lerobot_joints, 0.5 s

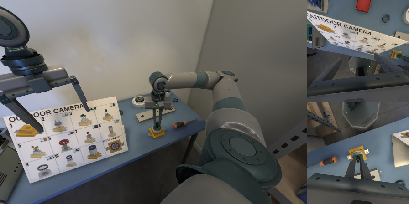R joints 85 75 -79 138 94 -96 -70, 396 -366 95, 0 0 -100, 73 68 0, 17. L joints 113 14 -86 96 -66 97 -95, 522 -20 289, 0 0 -100, 0 -100 0, 128. Torso joints 670. Base. Camera 117 -63 550, 57 -56 -60, -70 -72 0
{"right_j1.pos": 85.5, "right_j2.pos": 75.4, "right_j3.pos": -78.7, "right_j4.pos": 137.9, "right_j5.pos": 94.2, "right_j6.pos": -95.6, "right_j7.pos": -70.5, "right_grip.pos": 13, "left_j1.pos": 113.4, "left_j2.pos": 13.9, "left_j3.pos": -85.7, "left_j4.pos": 96.4, "left_j5.pos": -66.2, "left_j6.pos": 96.9, "left_j7.pos": -95.1, "left_grip.pos": 100, "t1.pos": 670.5, "forward.pos": 0.0, "left.pos": 0.0, "turn_left.pos": 0.0}

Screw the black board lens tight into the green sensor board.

{"right_j1.pos": 86.2, "right_j2.pos": 75.5, "right_j3.pos": -79.6, "right_j4.pos": 137.9, "right_j5.pos": 94.2, "right_j6.pos": -95.1, "right_j7.pos": 1.4, "right_grip.pos": 8, "left_j1.pos": 113.4, "left_j2.pos": 13.9, "left_j3.pos": -85.7, "left_j4.pos": 96.5, "left_j5.pos": -66.2, "left_j6.pos": 96.8, "left_j7.pos": -95.1, "left_grip.pos": 100, "t1.pos": 670.8, "forward.pos": 0.2, "left.pos": -0.2, "turn_left.pos": 0.0}
